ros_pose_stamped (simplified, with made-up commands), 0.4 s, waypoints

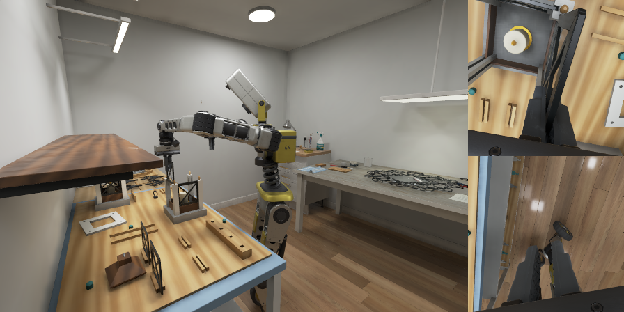R 329 -349 291, 0 0 -100, -56 -83 0, 14. L 526 100 250, 0 0 -100, 87 50 0, 4. Base. Camera 262 1139 486, -6 -98 -17, -100 6 -1
right_pose: {position: {x: 0.3292, y: -0.3493, z: 0.2906}, orientation: {x: -0.956, y: 0.293, z: 0.000, w: 0.001}}
right_gripper: {position: 0.0143}
left_pose: {position: {x: 0.5257, y: 0.1003, z: 0.2501}, orientation: {x: 0.502, y: 0.865, z: -0.001, w: 0.000}}
left_gripper: {position: 0.0036}
base: {forward: 0.0000, left: 0.0000, turn_left: 0.000}

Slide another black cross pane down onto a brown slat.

left_pose: {position: {x: 0.5260, y: 0.1002, z: 0.2040}, orientation: {x: 0.502, y: 0.865, z: 0.001, w: 0.001}}
left_gripper: {position: 0.0000}
